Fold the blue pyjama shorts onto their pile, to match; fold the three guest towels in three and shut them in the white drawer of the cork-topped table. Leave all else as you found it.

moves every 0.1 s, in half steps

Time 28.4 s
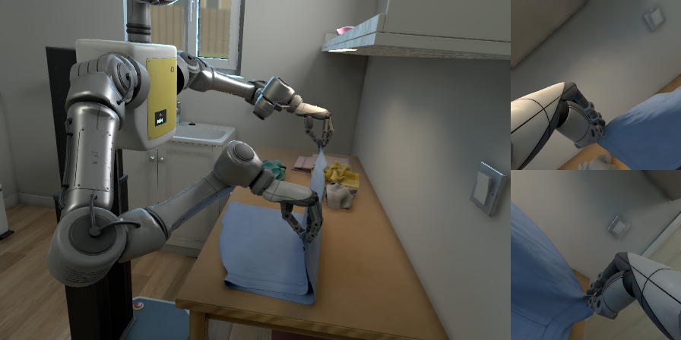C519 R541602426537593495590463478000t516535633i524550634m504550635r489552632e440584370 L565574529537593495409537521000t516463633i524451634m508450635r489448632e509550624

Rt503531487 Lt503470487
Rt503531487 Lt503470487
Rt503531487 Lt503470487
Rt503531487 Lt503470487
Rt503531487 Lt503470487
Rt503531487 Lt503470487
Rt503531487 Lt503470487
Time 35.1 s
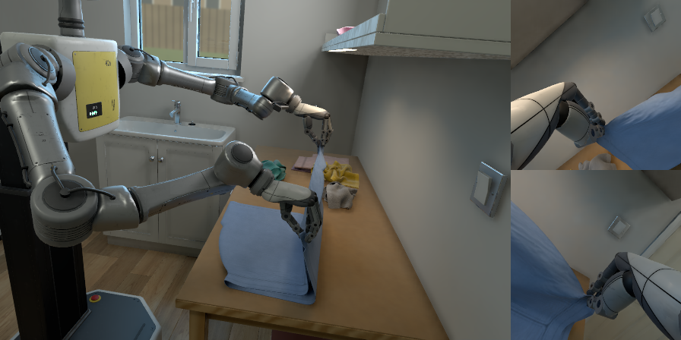C519 R540602426537593495590463478000t516535633i524550634m504550635r489552632e422579390 L564574529537593495410537521000t516462633i524450634m508450635r489448632e473547611

R463502509500500496500t503531487 L445510513500500496500t503469486
R457506510500500496500t503531487 L435512517500500496500t503469486
R455508511500500496500t503531487 L431518517500500496500t503469486
R457510510500500496500t503531487 L432520516500500496500t503469486e474518533
R458512512500500496500t503531487 L435524517t503469486
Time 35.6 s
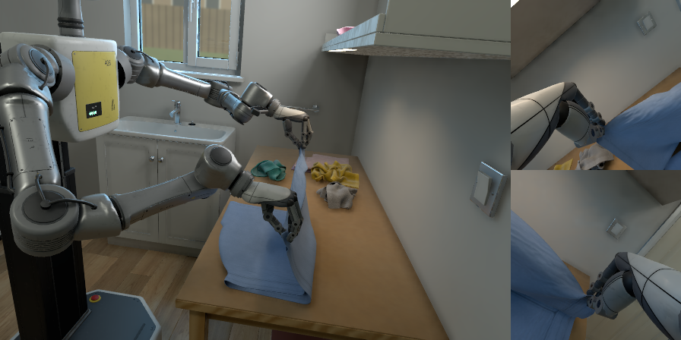C519 R530604428541591494589459478000t516535633i524550634m504550635r489552632e415584388 L548578533541591494411541520000t516463633i524450634m508450635r489448632e466553621

R460512511500500496500t503531487 L439524515501500497500t503469486
R460514511t503531487e472514494 L439526515500500496500t503469486
R460514508498498497500t503531487 L439526515500502496500t503469486
R462514507500500496500t503531487 L440528514500502496500t503469486
R463516509500500496500t503531487 L442530513501500497500t503469486e472522523
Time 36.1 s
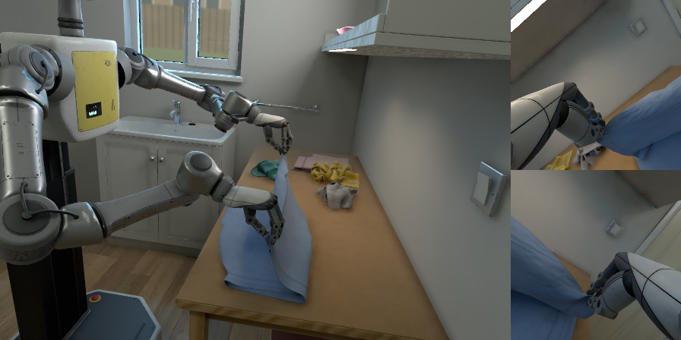C519 R520608431544589494587456479000t516535633i524550634m504550635r489552632e406588387 L533586537545589493413545521000t516463633i524450634m508450635r489448632e458559628

R463516509t503531487 L442532513501500497500t503469486e472522520
R465518508498500497500t503531487 L445532513501500497500t503469486e469524519
R465522508t503531487 L446536515t503469486e468528517
R468522509501500497500t503531487 L447540514499500498500t503469486e466530517
R468524509501498497500t503531487 L446544512499500498500t503469486e465532515
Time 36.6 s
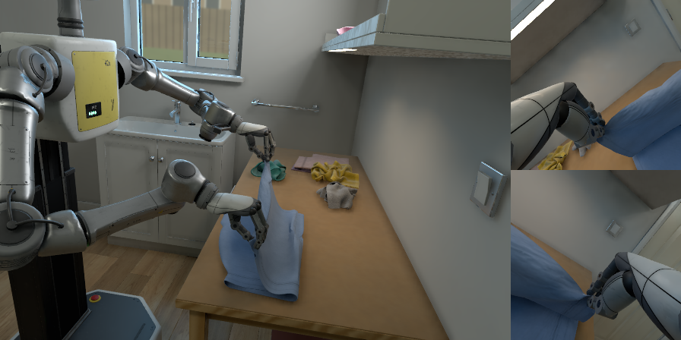C519 R512613433546588493586453479000t516535633i524550634m504550635r489552632e398593387 L519595540547588493414547521000t516463633i524450634m508450635r489448632e450566634

R468526506500500496500t503531487 L448546511500500496500t503469486e465532512
R468528506t503531487 L450548510t503469486
R469530507501500497500t503531487 L453550511501500497500t503469486
R471528506t503531487 L454550510501500497500t503469486
R474528504499500498500t503531487 L456552509t503469486
